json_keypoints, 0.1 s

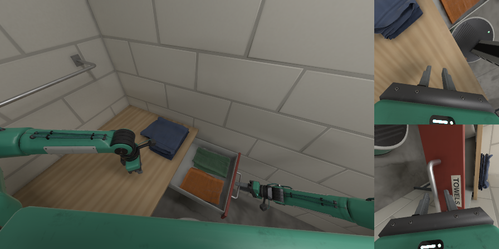R 416 -297 715, 32 78 -53, 20 49 85, 38. L 376 246 981, 0 0 -100, -92 -38 0, 28. Base. Camera 134 5 1552, 68 5 -73, 7 -100 0
{"right": {"points": [377.2, -390.8, 778.7, 410.3, -311.3, 690.2, 421.9, -282.6, 739.6]}, "left": {"points": [376.0, 245.6, 1101.4, 353.4, 236.6, 981.4, 398.2, 255.1, 981.4]}, "base": [0.0, 0.0, 0.000]}

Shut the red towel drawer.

{"right": {"points": [379.5, -384.8, 774.9, 412.7, -305.4, 686.4, 424.3, -276.6, 735.7]}, "left": {"points": [375.8, 245.4, 1101.4, 353.2, 236.4, 981.4, 398.0, 254.9, 981.4]}}
